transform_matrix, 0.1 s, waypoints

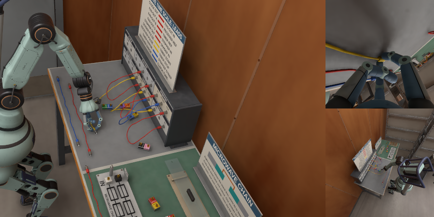R 328 -144 10, 12 -56 -82, 17 -80 57, 21, tips 0 29 102, 12 6 145, -12 7 145. Base. Camera -18 -1400 1418, 36 64 -68, 92 -36 16
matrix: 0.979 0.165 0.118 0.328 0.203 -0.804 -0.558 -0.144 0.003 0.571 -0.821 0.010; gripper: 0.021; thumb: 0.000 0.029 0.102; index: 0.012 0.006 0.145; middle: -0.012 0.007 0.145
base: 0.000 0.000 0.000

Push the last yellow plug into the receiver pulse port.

matrix: 0.982 0.155 0.111 0.328 0.191 -0.807 -0.559 -0.144 0.003 0.570 -0.822 0.010; gripper: 0.004; thumb: 0.000 0.028 0.101; index: -0.006 -0.003 0.133; middle: 0.005 -0.003 0.133
